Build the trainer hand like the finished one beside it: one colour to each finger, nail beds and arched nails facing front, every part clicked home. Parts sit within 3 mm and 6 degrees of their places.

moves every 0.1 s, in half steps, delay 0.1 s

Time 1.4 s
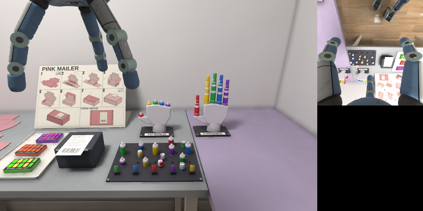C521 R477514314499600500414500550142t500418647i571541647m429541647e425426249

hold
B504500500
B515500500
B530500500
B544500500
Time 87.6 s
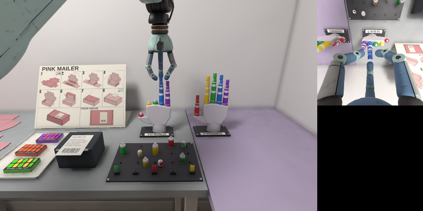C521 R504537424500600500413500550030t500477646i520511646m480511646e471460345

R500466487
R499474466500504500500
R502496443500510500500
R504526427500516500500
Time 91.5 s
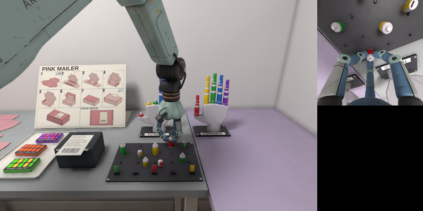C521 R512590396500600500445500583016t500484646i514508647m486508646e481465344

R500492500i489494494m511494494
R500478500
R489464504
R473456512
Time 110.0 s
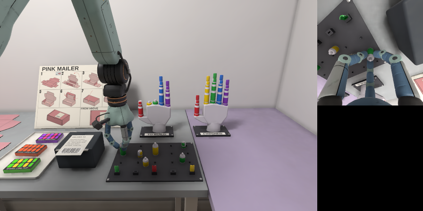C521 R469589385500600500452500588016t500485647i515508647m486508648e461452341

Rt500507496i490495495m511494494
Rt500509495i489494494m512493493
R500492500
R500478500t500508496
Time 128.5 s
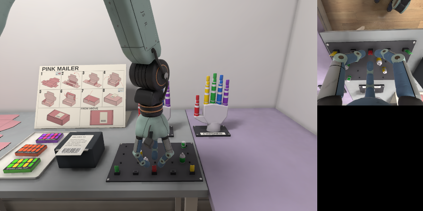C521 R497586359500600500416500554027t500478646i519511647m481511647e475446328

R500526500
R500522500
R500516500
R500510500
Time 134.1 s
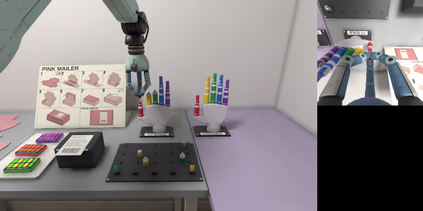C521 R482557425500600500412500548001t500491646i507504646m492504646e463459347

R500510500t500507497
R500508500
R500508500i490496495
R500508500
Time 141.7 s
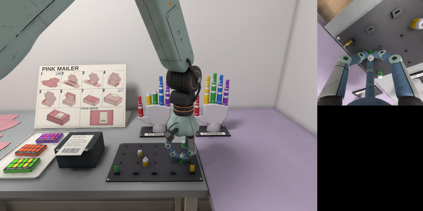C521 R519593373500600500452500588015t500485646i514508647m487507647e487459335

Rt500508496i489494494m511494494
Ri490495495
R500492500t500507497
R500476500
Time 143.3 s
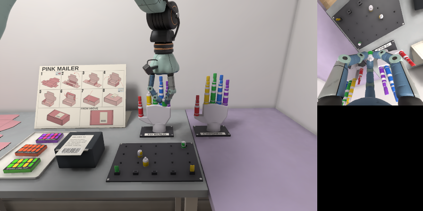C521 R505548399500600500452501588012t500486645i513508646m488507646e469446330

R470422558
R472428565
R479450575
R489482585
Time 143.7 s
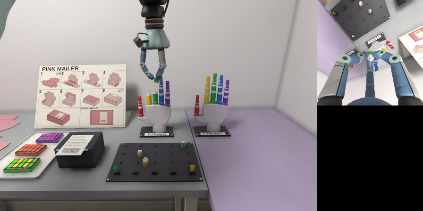C521 R498532412501600500452501588012t500486645i513508646m488507646e467449336

R496520576502500501500
R500556546
R501566521
R501554506
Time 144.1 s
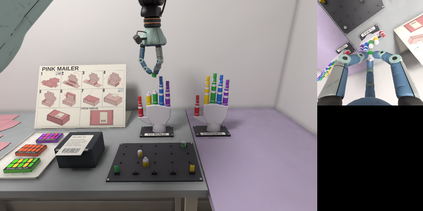C521 R498538425500600500452500588012t500486645i513508646m488507646e469459345

R500534500
R500514500
hold
R500500500
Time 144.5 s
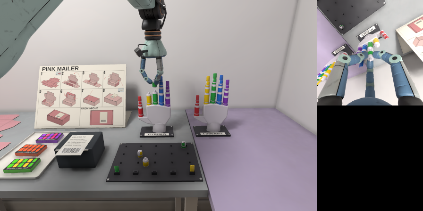C521 R498544426500600500452500588012t500486645i513508646m488507646e469460346

hold
hold
R502508501t500509496i488492493m513494493
R502516501t500515492i480488487m521489487
R502516501t500519490i476486484m524487483
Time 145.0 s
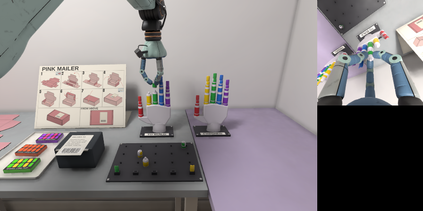C521 R498546426500600500452500588011t500487645i513507646m489507646e469460346

R500514500i476486483
R500514500
R500514500
R500518500
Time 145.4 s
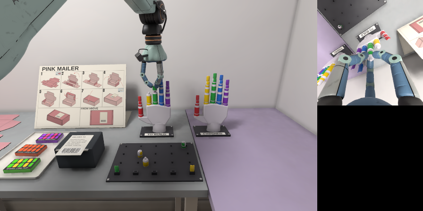C521 R498548426500600500452500588011t500488645i513507645m489507645e470461347

R500522500
R500526500
R500528500
R500528500t500518489i476487484m523486483
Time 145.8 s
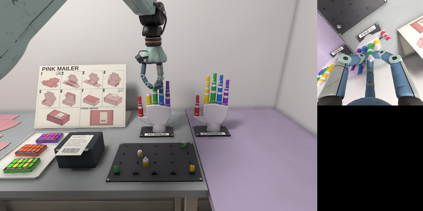C521 R498549426500600501452499588010t500488645i513507645m489506645e470461347

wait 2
R500514500
R498506499
R498500499
R500498500
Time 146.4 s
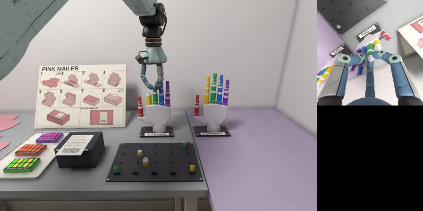C521 R498549426500600500452500588010t500488645i513507645m489506645e470461347

R500496500
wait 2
Rt500509496i487493493m513493493
Rt500501500i499500500m501500500
Rt500498500i502501500m498501500
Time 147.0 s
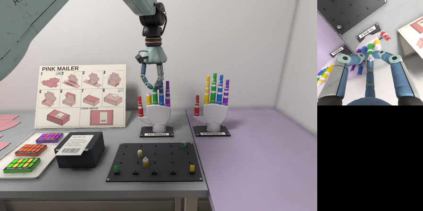C521 R498549426500600500452500588012t500487646i514507646m488507646e470461347

Rt500496500i503502500m497502500
Rt500496499i503502499m497502499
hold
Rt500497500i501501500m497502500
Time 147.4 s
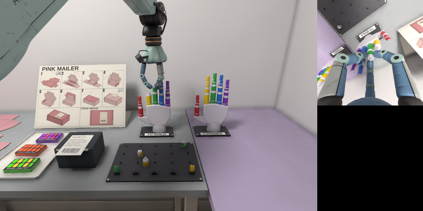C521 R498549426500600500452500588021t500482645i517510645m485509645e470461347

Rt500497501i501501501m497502501
R500496500t500497501i501501501m497502501
R500484500i501501501
R500472500
R498464499
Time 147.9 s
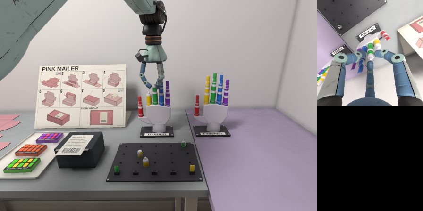C521 R498546426500600500452500588026t500479646i518511646m482511646e469460346

R500454497m499500500
R500442497
R499444476
R497456442
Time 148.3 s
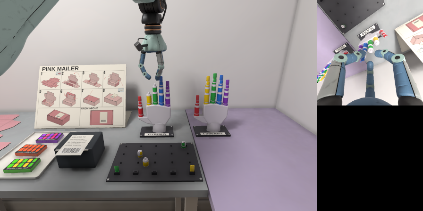C521 R498536425500600500452500588027t500479646i518511647m481511646e468456343

R496488418
R494528414t500499500
R492560417
R490578426
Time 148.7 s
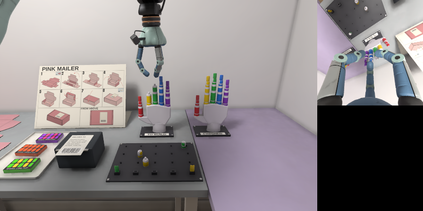C521 R497536408500600501452499588027t500478646i518511647m481511646e466445330

R489584430
R488582434
R488584434
R490582436
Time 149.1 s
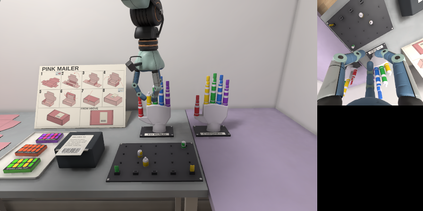C521 R494555393500600500452500588027t500478646i518511647m481511646e466442327

R490582436
R488582434
R488580437
R492574443
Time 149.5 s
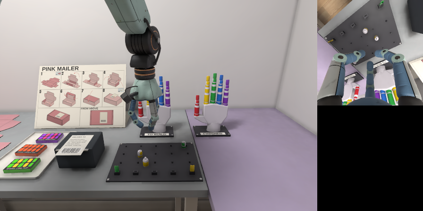C521 R491572379500600500452500588027t500478646i518511647m481511646e468444328

R493564454
R494548469
R497528485
R499512494
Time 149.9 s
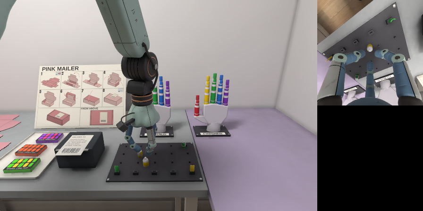C521 R490585370500600500452500588027t500478646i518511647m481511646e471447331

hold
hold
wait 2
R500514500
R500528500
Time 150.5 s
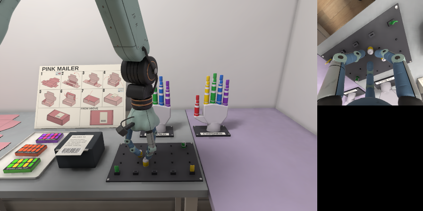C521 R490586370500600500452500588027t500478646i518511647m481511646e471448332

R500532500
R500528500
R500518500
R500512500
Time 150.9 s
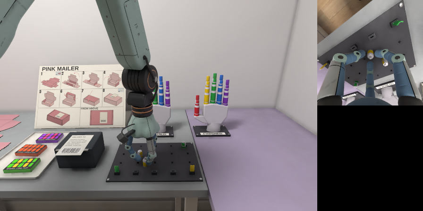C521 R490592370500600500452500588027t500478646i518511647m481511646e473451336

hold
hold
hold
Rt500504500i496497500m504498500
hold
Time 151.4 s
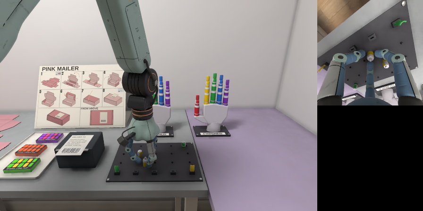C521 R490593370500600500452500588027t500478646i518511647m481511646e473452336

Ri496497500
Rt500504500i495498500m504498500
Ri495498500m504498500
Rt500504501i495498500
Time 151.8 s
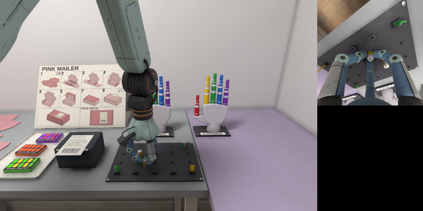C521 R490593370500600500452500588017t500483646i514508647m485509646e473452336

Rt500504501i499500500m499500500
Rt500501500i497498499m502499499
Rt500503498i493496496m507496497
Rt500506496i489493493m512493494
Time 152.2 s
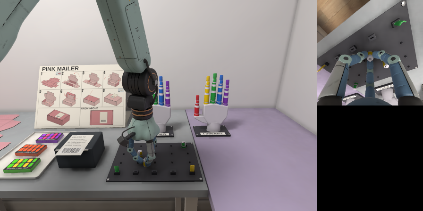C521 R490593370500600500452500588015t500485647i512507648m485508647e473452336

R500492500t500508496i488493493m513493494
R500476500m512494494
R501460508t500507496
R501448524
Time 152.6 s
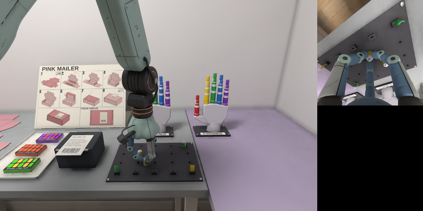C521 R490590370500600500452500588012t500485646i511506646m487507646e472449333

R499436543i489495494
R501426560
R501422570
R501422572
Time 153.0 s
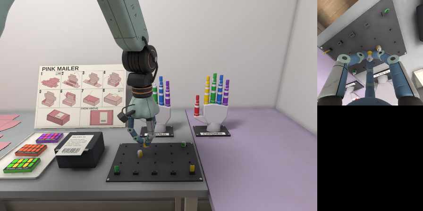C521 R490575380500600500452500588012t500485646i511506646m487507646e467445330

R501420572
R501420572
R502420575
R502422575
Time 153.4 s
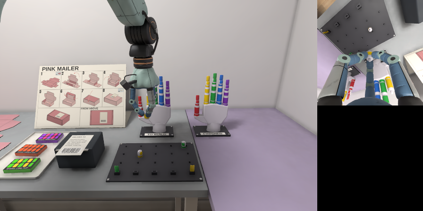C521 R491558396500600500452500588012t500485646i511506646m487507646e465445330

R502426578
R501436582
R503456586
R502484588
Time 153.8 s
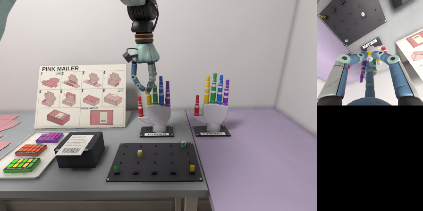C521 R491543413500600500452500588012t500485646i511506646m487507646e465450338

R503510571
R502528540
R500528513
hold
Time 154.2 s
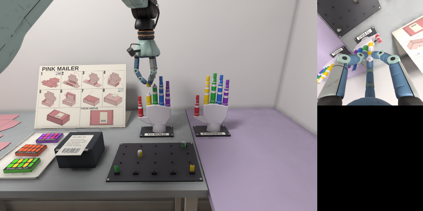C521 R492545425500600500452500588012t500485646i511506646m487507646e467459346

R500504500
hold
hold
hold
R499508502t500509495i486494493m515494492
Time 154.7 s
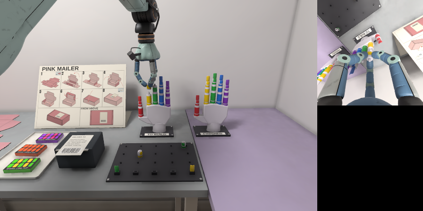C521 R492546426500600500452500588012t500485646i511506646m487507646e467459346

R498516503t500516491i479489486m522489485
R496518502t500519489i475487482m526487481
R498514499i474487482m526486482
R500512500
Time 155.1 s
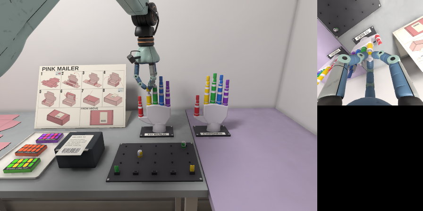C521 R491549426500600500452500588011t500487645i511506646m488507646e467460347

R500514500
R500518500
R500522500
R500526500
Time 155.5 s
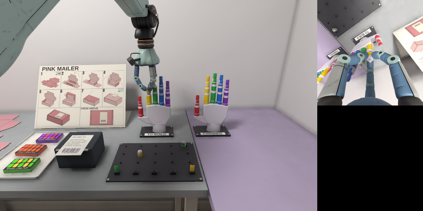C521 R491551426500600501452499588010t500487644i511506646m488508646e467460347

R500528500
Ri475485481m525485482
R500522500
hold
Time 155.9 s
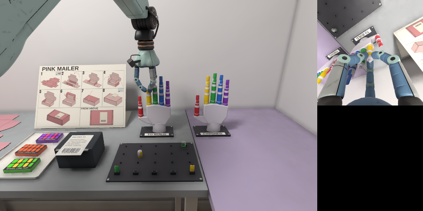C521 R491552426500600501452499588010t500487645i511505645m488507645e467460347

hold
R500512500
R500504500
R500500500
R500498500
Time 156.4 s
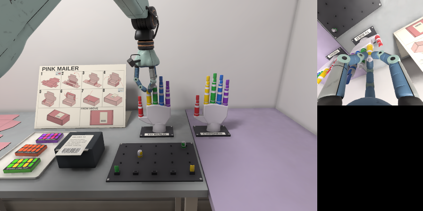C521 R491552426500600500452500588010t500486645i511505645m488507645e467460347

R500496500
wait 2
Rt500510495i486493492m513493492
Rt500501500i499500500m501500500
Rt500498500i502501500m498501500
Rt500496500i503502500m497502500
Ri502501499
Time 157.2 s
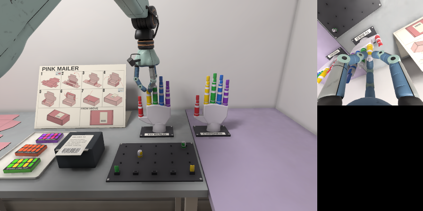C521 R491551426500600500452500588015t500484646i513506646m485508646e467460347

hold
Ri504502500m498501500
Rt500499501i504503501
R500496500t500498501m498501501
